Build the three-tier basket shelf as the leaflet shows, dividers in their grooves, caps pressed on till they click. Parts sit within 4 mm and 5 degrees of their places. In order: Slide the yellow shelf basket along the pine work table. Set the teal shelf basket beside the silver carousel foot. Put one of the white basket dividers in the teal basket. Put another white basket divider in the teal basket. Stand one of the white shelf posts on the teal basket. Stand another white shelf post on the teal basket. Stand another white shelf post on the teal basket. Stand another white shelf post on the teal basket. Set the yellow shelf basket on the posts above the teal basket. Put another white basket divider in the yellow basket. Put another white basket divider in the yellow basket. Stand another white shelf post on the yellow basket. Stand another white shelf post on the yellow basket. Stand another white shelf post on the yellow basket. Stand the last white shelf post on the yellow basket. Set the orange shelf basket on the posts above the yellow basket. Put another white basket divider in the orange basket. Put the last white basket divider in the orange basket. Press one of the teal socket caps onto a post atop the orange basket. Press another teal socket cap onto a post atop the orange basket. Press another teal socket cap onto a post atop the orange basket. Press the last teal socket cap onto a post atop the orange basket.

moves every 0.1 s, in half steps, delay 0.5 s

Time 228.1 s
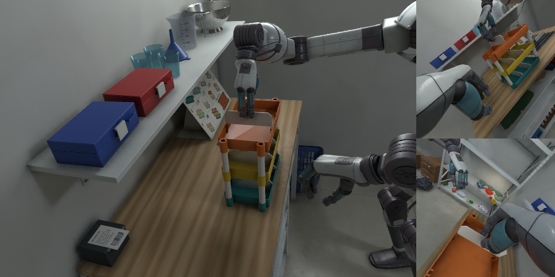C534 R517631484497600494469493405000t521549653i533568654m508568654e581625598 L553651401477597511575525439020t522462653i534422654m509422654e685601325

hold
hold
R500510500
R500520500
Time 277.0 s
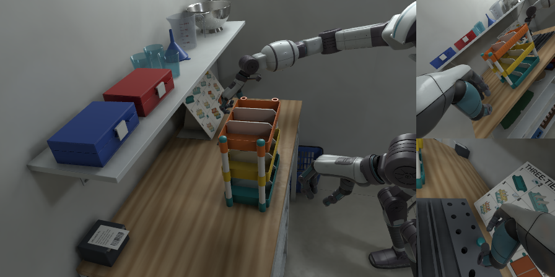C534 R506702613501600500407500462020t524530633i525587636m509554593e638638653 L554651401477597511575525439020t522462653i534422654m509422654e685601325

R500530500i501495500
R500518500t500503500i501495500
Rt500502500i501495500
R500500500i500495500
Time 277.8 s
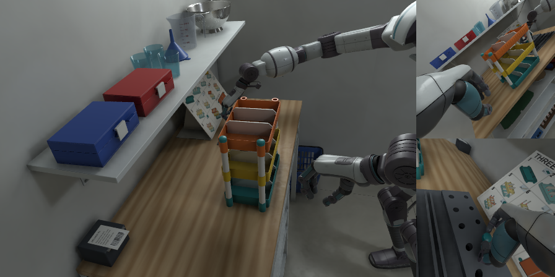C534 R505712613501600500407501462011t524535633i526579636m509554593e637642651 L554651401477597511575525439020t522462653i534422654m509422654e685601325

R500498500
R500490500t501505498i501495498m500500496
R500482500t500505499m500500496
R500476500m500500496
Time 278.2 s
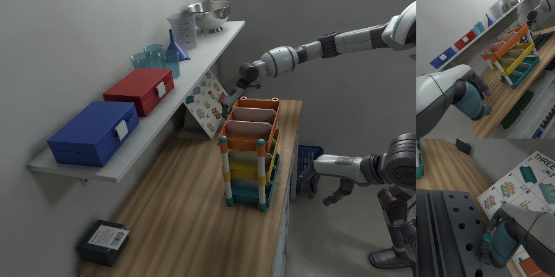C534 R506712613501600500407501462011t524534633i526577635m509554593e638642651 L554651401477597511575525439020t522462653i534422654m509422654e685601325

R500474500i501494498m500500496
R500476500m500500496
R500480500e502486505
R500490500m500500497
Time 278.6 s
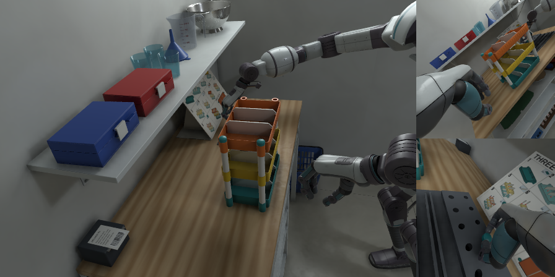C534 R505711613501600500407500463008t525536632i527577635m509554587e638641652 L553651401477597511575525439020t522462653i534422654m509422654e685601325

hold
R500500500m500501498
hold
Rm500502498
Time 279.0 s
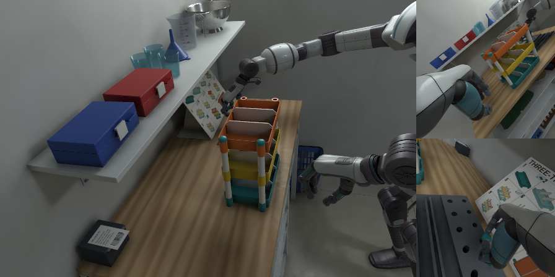C534 R506706613501600500407500462008t524536633i527577635m509554582e638639652 L554651401477597511575525439020t522462653i534422654m509422654e685601325

hold
R500498500
R501488498
R500476494
R503460478
R508452458
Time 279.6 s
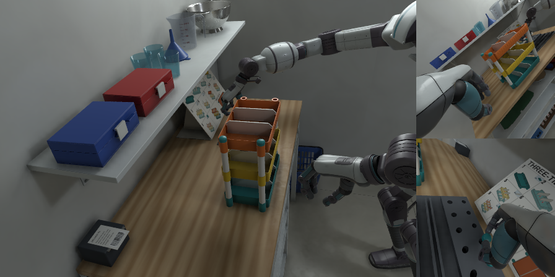C534 R506705613501600500407501462009t524536633i527577635m509556579e638639653 L554651401477597511575525439020t522462653i534422654m509422654e685601325

R511438436
R514428422
R513418413
R515418412500500500500e479482495
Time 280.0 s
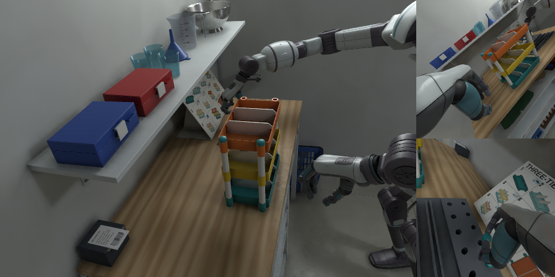C534 R506701611501600500407500462010t524536633i527577635m509556578e638637653 L553651401477597511575525439020t522462653i534422654m509422654e685601325

R513416412
R513416412
R513416412
R513416412
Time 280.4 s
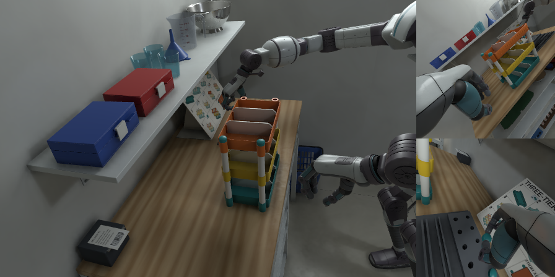C534 R508687597500600500407500463010t524536633i527577635m509556578e636635653 L554651401477597511575525439020t522462653i534422654m509422654e685601325

R515416412
R513418412e447484469
R513416412
R513418412
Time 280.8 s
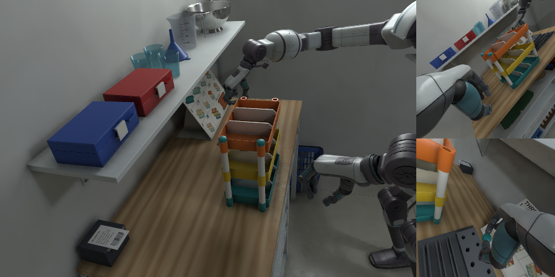C534 R511670579500600500407500463010t524536633i527577635m509556578e630632650 L554651401477597511575525439020t522462653i534422654m509422654e685601325

R513422407500500500500
R510430408
R506446413
R504466427e453488458
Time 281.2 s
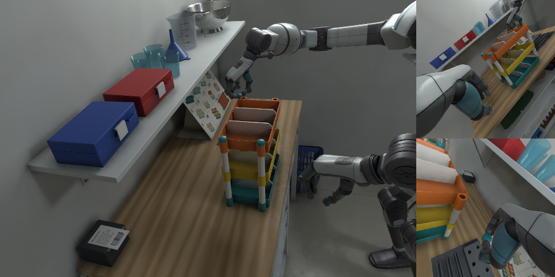C534 R513654562500600500407500463010t524536633i527577635m509556578e620630645 L554651401477597511575525439020t522462653i534422654m509422654e685601325

R502490450
R501506473
R501512490500500500500
R501506498
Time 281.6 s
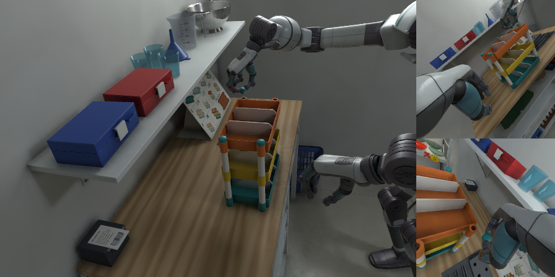C534 R515639543500600500407500463010t524536633i527577635m509556578e608628636 L554651401477597511575525439020t522462653i534422654m509422654e685601325

hold
hold
R500504500
R500510500499500497500
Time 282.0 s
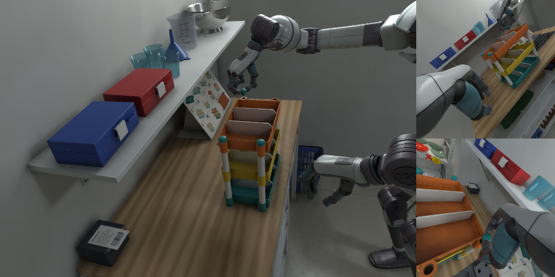C534 R516639536500600500407500463010t524536633i527577635m509556578e604627631 L554651401477597511575525439020t522462653i534422654m509422654e685601325

R500516500
R500518500
R500520500
R500518500
hold
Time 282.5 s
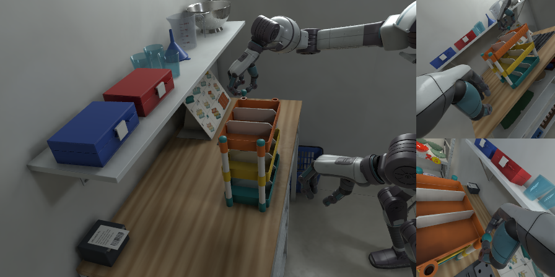C534 R516640536501600500407501463010t524536633i527577635m509556578e604628632 L554651401477597511575525439020t522462653i534422654m509422654e685601325

hold
R500500500
hold
hold
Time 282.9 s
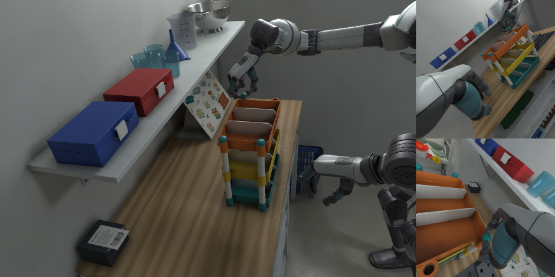C534 R516644536501600500407501463010t524536633i527577635m509556578e605630632 L554651401477597511575525439020t522462653i534422654m509422654e685601325

R500508500t502510496i502490495m500499502
R500514500t503516493i503484492
R500520500t503519492i504481490m500500501
R500524500t502520492i503480490
Rm500501499
R501520498
R498512499
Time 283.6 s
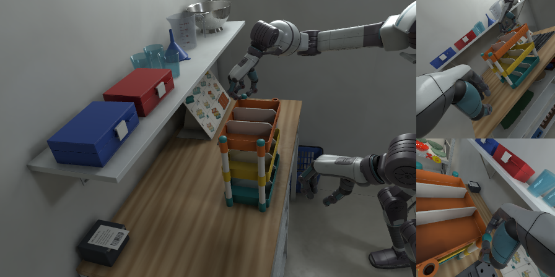C534 R516645536501600500407501463009t524537632i527577635m509555579e605630632 L554651401477597511575525439020t522462653i534422654m509422654e685601325

R499504502
R499496502
R500488500
hold
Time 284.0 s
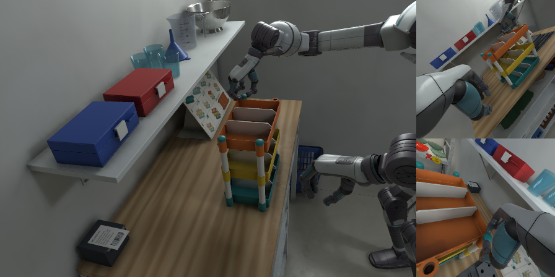C534 R516645536500600499407500463009t523537632i526577635m509556579e605631632 L554651401477597511575525439020t522462653i534422654m509422654e685601325

R500492500
hold
hold
hold
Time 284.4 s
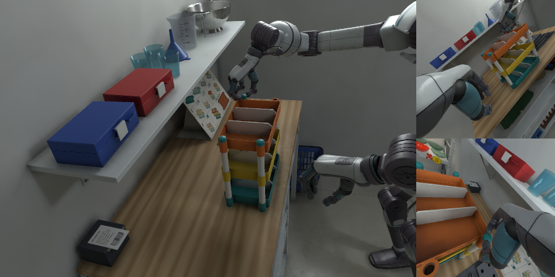C534 R516644536501600500407501463009t523537633i527577636m509556579e605630632 L553651401477597511575525439020t522462653i534422654m509422654e685601325

R500504500t502510496i502489495
R500508500t500500499i500499500
R500510500t500499500i500501500
Rt500499500
